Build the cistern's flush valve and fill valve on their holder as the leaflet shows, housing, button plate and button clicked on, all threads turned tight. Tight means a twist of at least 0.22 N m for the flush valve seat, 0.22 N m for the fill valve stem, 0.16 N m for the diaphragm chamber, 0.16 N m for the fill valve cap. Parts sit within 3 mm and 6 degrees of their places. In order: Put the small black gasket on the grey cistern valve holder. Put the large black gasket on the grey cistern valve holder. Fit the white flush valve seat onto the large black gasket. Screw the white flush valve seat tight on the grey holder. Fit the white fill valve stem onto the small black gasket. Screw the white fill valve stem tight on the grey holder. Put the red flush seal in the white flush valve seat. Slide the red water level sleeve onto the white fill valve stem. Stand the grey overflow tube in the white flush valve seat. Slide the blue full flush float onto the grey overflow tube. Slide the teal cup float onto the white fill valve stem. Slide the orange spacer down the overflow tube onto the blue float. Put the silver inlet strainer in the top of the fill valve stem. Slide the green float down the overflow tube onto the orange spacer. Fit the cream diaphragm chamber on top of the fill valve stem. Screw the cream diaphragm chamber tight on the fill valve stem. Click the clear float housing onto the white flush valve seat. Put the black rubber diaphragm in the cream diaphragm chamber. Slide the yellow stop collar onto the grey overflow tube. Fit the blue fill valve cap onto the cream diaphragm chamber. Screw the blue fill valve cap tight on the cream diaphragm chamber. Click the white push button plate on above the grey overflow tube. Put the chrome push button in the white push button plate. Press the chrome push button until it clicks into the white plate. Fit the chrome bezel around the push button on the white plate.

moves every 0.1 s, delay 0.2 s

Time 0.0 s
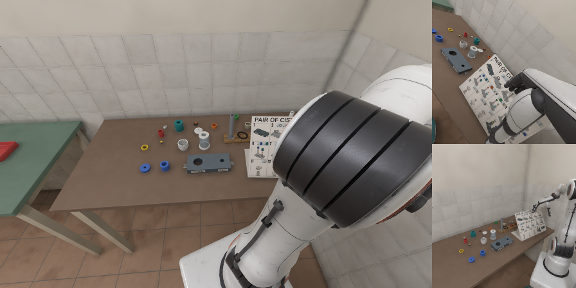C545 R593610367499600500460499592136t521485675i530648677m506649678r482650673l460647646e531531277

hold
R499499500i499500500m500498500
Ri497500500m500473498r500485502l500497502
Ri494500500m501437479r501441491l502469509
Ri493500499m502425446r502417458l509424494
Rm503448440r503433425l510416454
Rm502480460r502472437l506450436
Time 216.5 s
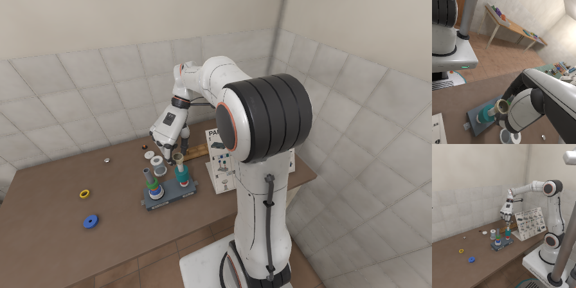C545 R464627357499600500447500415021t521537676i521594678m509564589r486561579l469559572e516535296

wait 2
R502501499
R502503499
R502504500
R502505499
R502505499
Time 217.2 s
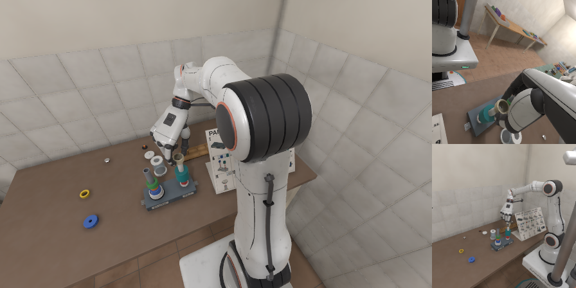C545 R465628357499600500447500415021t521537676i521594678m509564589r486561579l469559572e516535297

R501505499
R501505500
R501505500
R501504499
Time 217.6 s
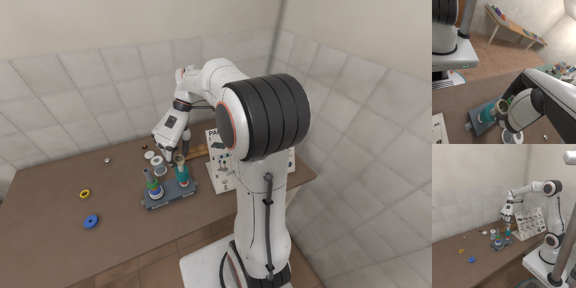C545 R465630357499600500447499415021t521537676i521594678m509564589r486561579l469559572e516535297

R501499499t500514497
hold
hold
hold
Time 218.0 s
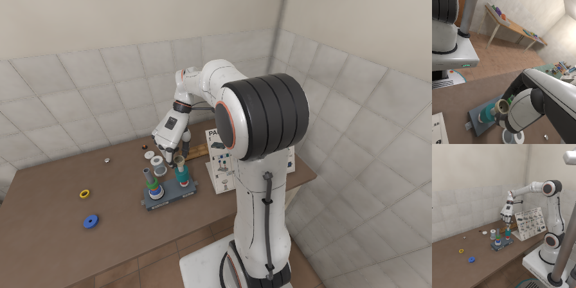C545 R465631357499600500447500415021t521537676i521594678m509564589r486561579l469559572e515535298

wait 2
R501500499500523500500
R501500499501545500500t500512497i502487497
R501500499501553500500t500511498i502488498
R500500499501553501500t501510498i502489497
R501500500502548501500t502510498
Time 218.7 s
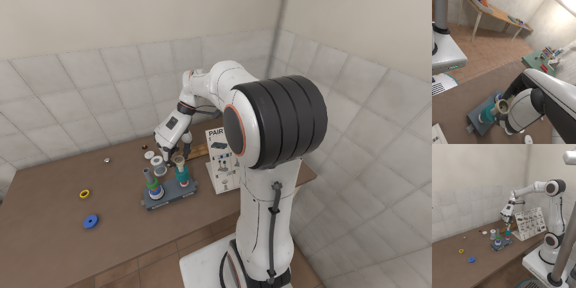C545 R465631357500600500423500436021t520537676i521594678m509564589r486561579l469559572e519533291

R501500500503543501500
R501499500503539501500i501490498
R501499499502533501500
R501499500502528501500
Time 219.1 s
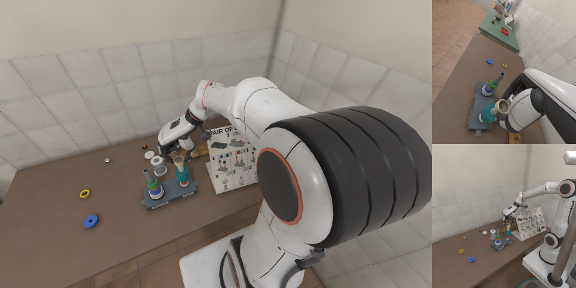C545 R464631357501600499400501503021t520537676i522595678m509564589r486561579l469559572e526531270

R501499500502524500500
R501499500502523499500
R501499500502523500500
R501499500502521500500t502508499
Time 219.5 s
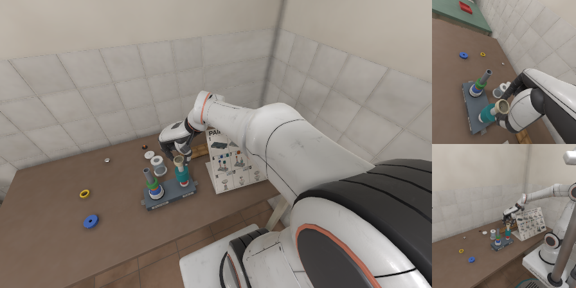C545 R464631357500600500411500546021t520537676i522595678m509564589r486561579l469559572e532533257

R501499500501519500500
R501499500501519500500
R501499500501519499500
R501499500501518499500
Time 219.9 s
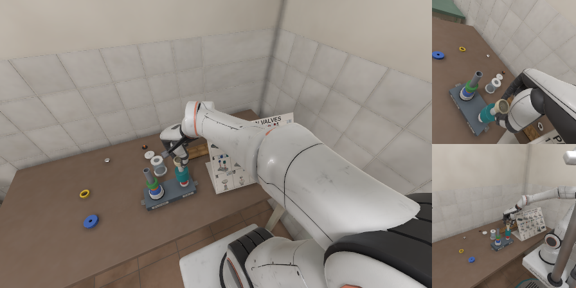C545 R464631358500600500430500572021t521538676i522596678m509564589r486561579l469559572e537534252

R501499500501518499500
R501499500500519500500
R501499500500520500500
R501499500501521499500
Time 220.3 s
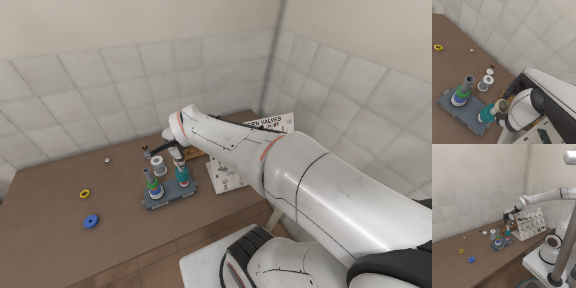C545 R464631358501600500453500588021t521538677i522596678m509564589r486561579l469559572e541535251

R500499500501522499500
R501499500500521499500
R501499500500525499500
R501500501500534499500
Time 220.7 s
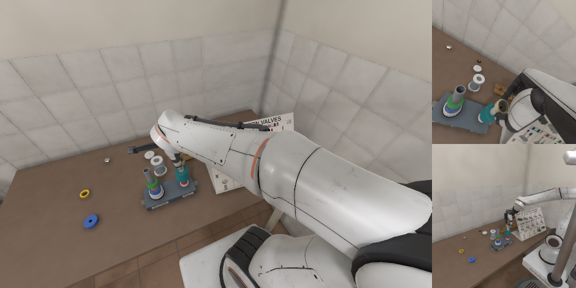C545 R464631358500600500483500599021t521538677i522596678m509564589r486561579l469559572e542534255

R501500501500541499500
R501500501500547499500
R501500501499552499500
R501500501499555499500
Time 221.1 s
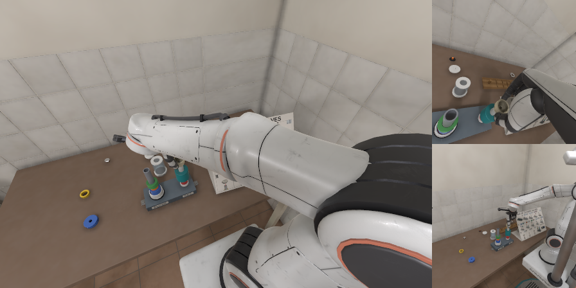C545 R465631358500600500531500595021t522537677i522595678m509564589r486561579l469559572e535532265

R501500500498555499500
R502500500498556499500t501510498
R502501500498557499500
R502501500498557499500
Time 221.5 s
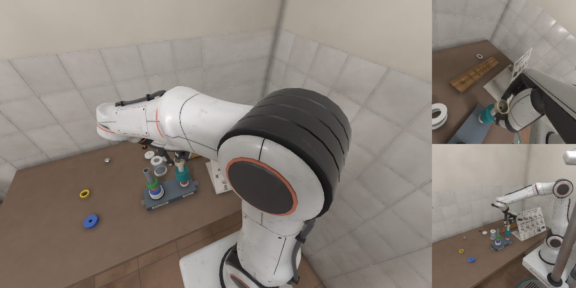C545 R465631358499600501590501544021t521537677i522595678m509564589r486561579l469559572e515532281

R502501499498557500500
R502501499499556501500
R502501499499555501500t501509498i501491498
R502500499498543501500t500504499i500496499
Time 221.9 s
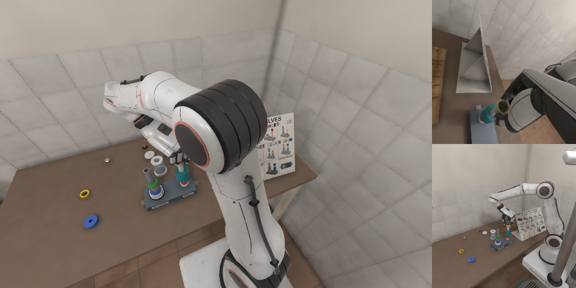C545 R465631358500600500591500460021t521537677i522595678m509564589r486561579l469559572e502538296

R502500499498525502500t500499500i500501500
R501500499500495502500t501499500i500501500
R499500498501463501500t501498500i500502500
R498499497500446500500t500498500i500502500
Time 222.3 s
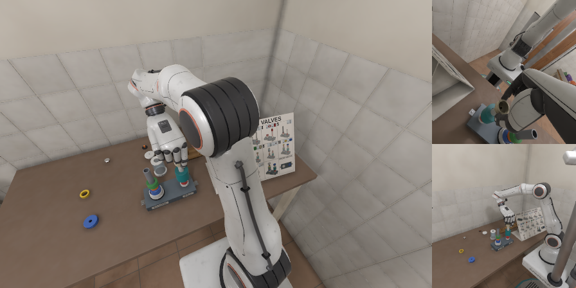C545 R465632358500600500550500414022t520536677i522595678m509564589r486561579l469559572e502540304

R500498498500442499500t500496500i500504500
R501498500500442499500t500496500i500505500m500498507r500498506l501498505
R501498500500441500500m500499508r500498505l500498504
R501498499500442500500t501499500m500500509r500497509l501498508
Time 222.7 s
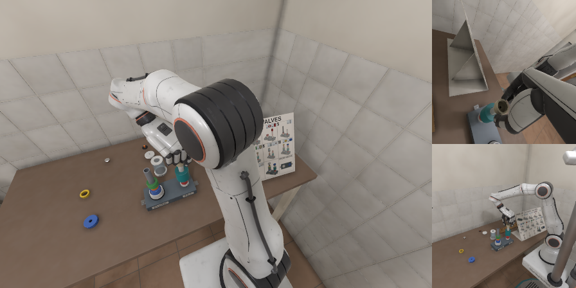C545 R465632358499600500593501464027t521533677i522598678m509564589r486561579l469559572e503537295

R501498499501441500500m500500508r500499506l501499504
R501498499501443500500m500500503r500500505l500500502
R501498499500444500500t500501500i500499500m500499505r500499505l501499505
R501498499500447501500t500505500i500495500l501499505
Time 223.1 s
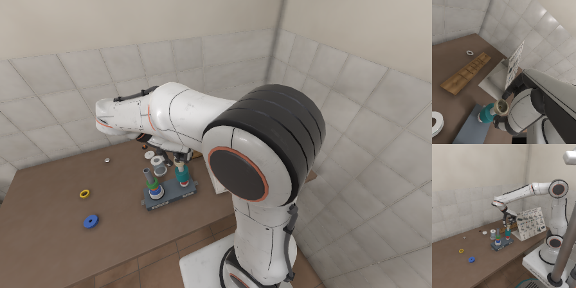C545 R465632358500600499588501548031t521530677i522602678m509562600r486558589l470556580e516532280

R501498499501449501500t500505500
R501498499502456501500t500505500i500495500l500500501
R501498500502475501500t500504500i500495500
Rt500504500i500494500
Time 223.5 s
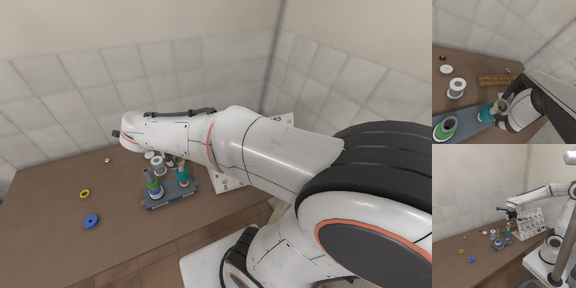C545 R465632358501600498526501597024t522534677i522599678m509561605r486557594l470555584e536532264

Rt499500500i500498500
Rt500504499i500495499m500500499r500501499l500500499
R500500499500506501500t501508498i501492498m500500496r500500496l501501496
R500500499500524501500t501510497i501490497m500499495r500500496
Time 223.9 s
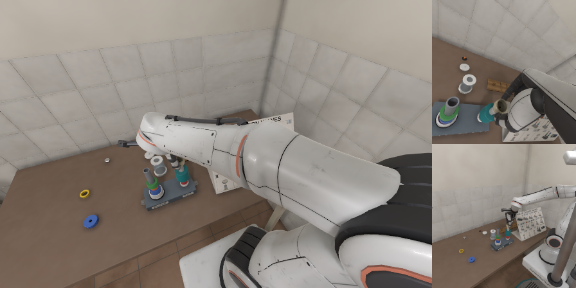C545 R465631358501600500504500600021t521536677i522596679m509561605r486557594l470555585e540533259

R500500500500541500500t501509498m500500495r500500496l501501496
R499500501500550499500m500500495r500500496l501501497
R499500501499554499500m500500496r500500496l501501497
R500500500499555500500m500500496r500501496l500501497
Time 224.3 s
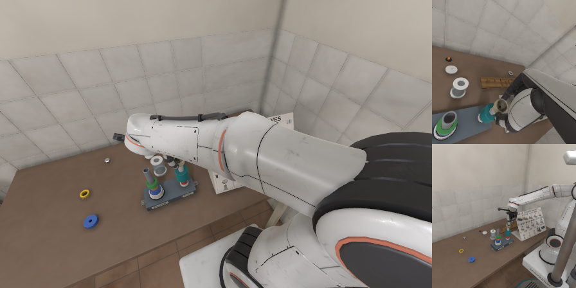C545 R465631358499600500537500593019t521538676i522596678m509561600r486557589l470556580e535532266

R500500500499555499500t502509498m500500496r500501496l500501497
R500500500499556499500m500500496r499501496l500501497
R501501501499556499500m500501496r499501496l500501497
R501501500499556500500
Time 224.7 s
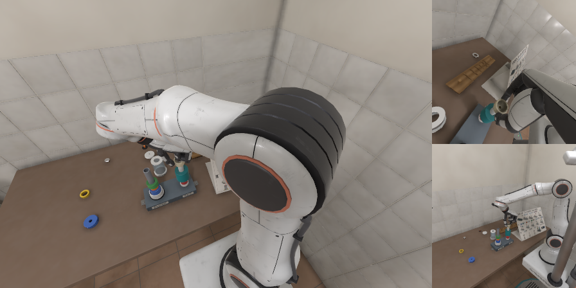C545 R465631358499600501593501537019t521537676i522595678m509561594r486558584l470558576e514532281

R501500500498555501500m500502498r500502498l500501498
R501500500498555501500
R501501500499554501500t502507499i501493499
R502500500499540501500t500503500i500497500r500499500l500500501
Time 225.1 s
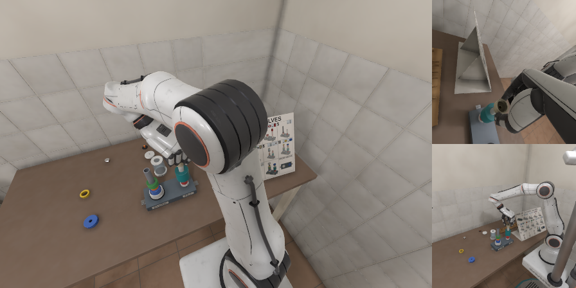C545 R465631357500600502590501456020t521537676i522595678m509563590r486559580l469559573e502538296

R502500500499520501500t500499500i500501500m500499501
R502500500499489501500t500499500
R501500500500459501500t501499500i500502500
R500499499500445500500t500498500i500502500
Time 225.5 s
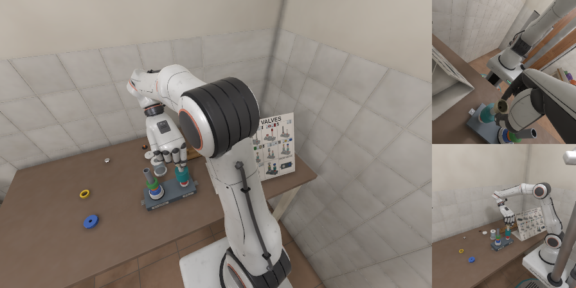C545 R464631358501600501551500414022t520536677i521596678m510563590r486559580l469560573e502540304

R501498498500442499500t500496500i500504500
R501498499500441499500m500499503r500499503l501499502
R501498500500441500500m500499508r500499506l502496504
R501498500500442500500i500501500m499500509r500499504l500498504
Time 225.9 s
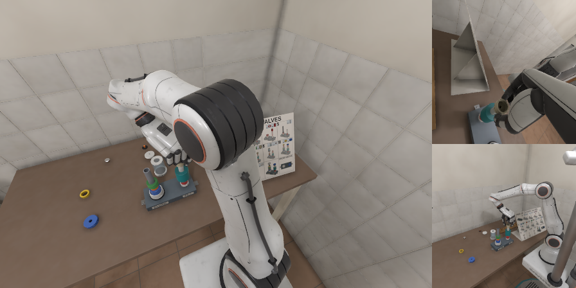C545 R465632358499600500595501468026t521534676i521599678m510563590r486559580l469560573e503537295

R501498499501442500500t501499500m499500509r500499508l501497505
R501498499501444500500m500500506l501498504
R501498499501444500500t500502500i500498500m500500505r500500507l501499506
R501498499501446501500t500505500i500495500
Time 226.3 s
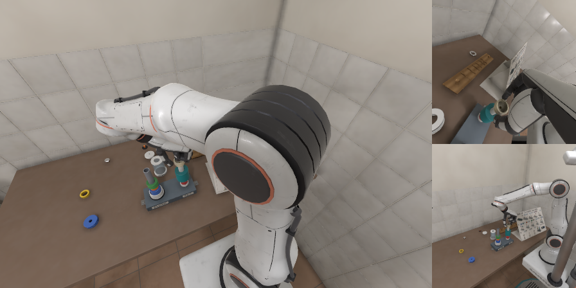C545 R465632358500600499585501552029t521532676i521602678m509561601r486557587l469556578e517532279

R501499499501450501500i500495500l500501503
R501498499501461501500t500504500i500494500
R501498500501480502500t500503500i500494500
Rt500503500i500499500
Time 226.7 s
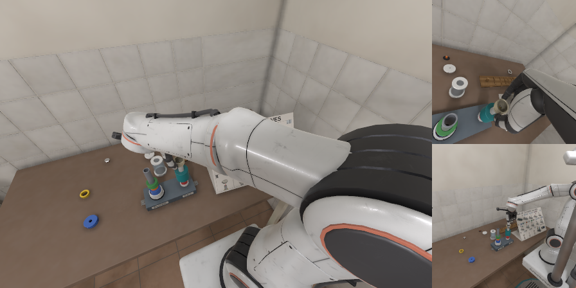C545 R465632358501600499522501598023t521535676i522599678m509561605r486557594l470555584e536532264

R500499500501500501500t500501500i500496499
Rt500505499i500493498m500501498r500501498l500500498
Rt500509498i501489497m500499495r500500496l501500496
R501500500500509500500t501509498m500500495r500500496l501501496
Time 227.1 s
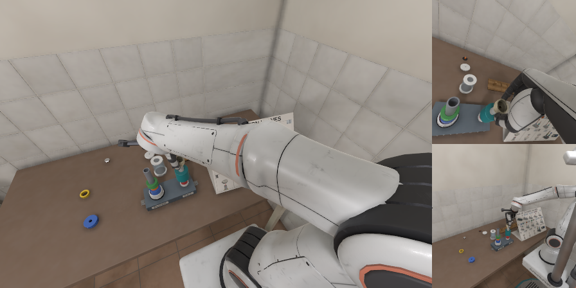C545 R465632358500600499504501600021t522537677i522597679m509561605r486557594l470555585e540533259

R501500500500528500500t501510498i502489498m500500495r500500496l501501496
R500500500500543500500i501489498m500500495r499500496l501501496
R500500500500550500500m500500496r499500496
R500500500500554499500m500500496r500501496l500501497
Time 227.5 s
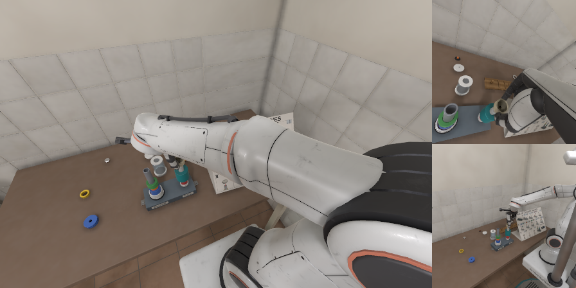C545 R465632358499600500524501597020t521538676i522596678m509562599r486557589l470556580e537532263

R500500500499556499500m500500496r500501496l500501497
R501500500498556499500m500500496r500501496l500501497
R501501500498555499500m500501496r500501497l500501497
R501501500499555499500
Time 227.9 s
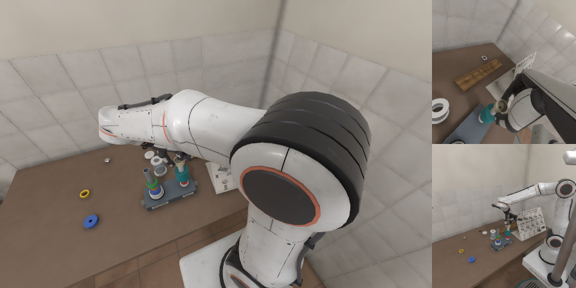C545 R465631358499600501586501551020t521537677i521595678m509562594r486558584l470558576e518532278

R501501500499556500500m500502498r499502498l500501498
R501501500499555501500
R501501500499555501500
R501501500499552501500t501507499i501493499r500501499
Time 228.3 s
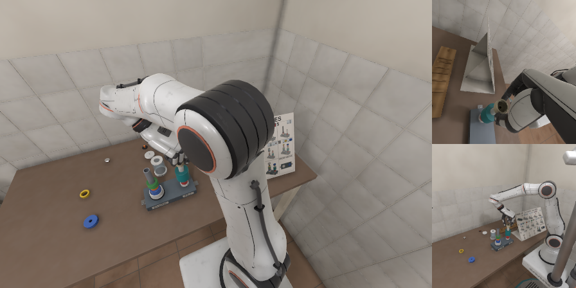C545 R465632358500600502596501471020t521537677i521595678m509563590r486559581l469559573e503537294

R501500500498537501500t500502500i500498500r501500500
Rt500499500i500501500r500499500
R501500499499482502500t500499500i500501500
R501500499500455501500t500498500i500502500
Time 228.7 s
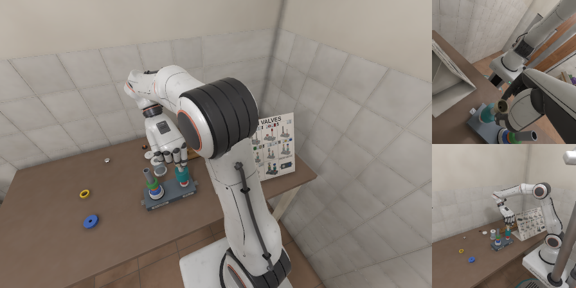C545 R464632358501600501553500415021t520537677i521596679m509564589r486560579l469559572e502540304

R501499499500443500500t500498500i500502500
R501499499500442500500t500495500i500505500m500499504r500499503l500499502
R501498499500442500500t501496500m500498509r500499508l501497507
R501498499501442499500m500497511r500499506l501498505
